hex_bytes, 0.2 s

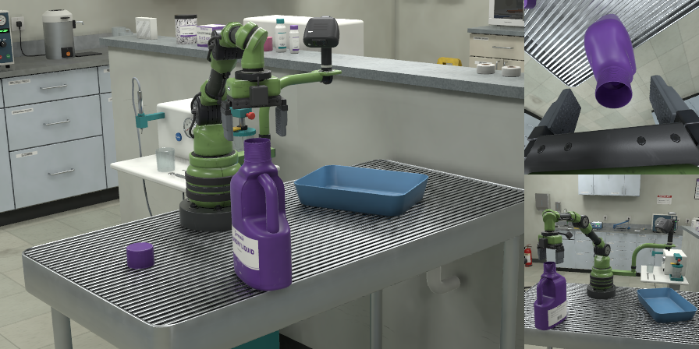R -25 348 1660, 0 100 0, 96 0 27, 94. Camera 649, -1 25 97, 100 3 0

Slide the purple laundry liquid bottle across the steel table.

7C28048F07F27FD7F3000
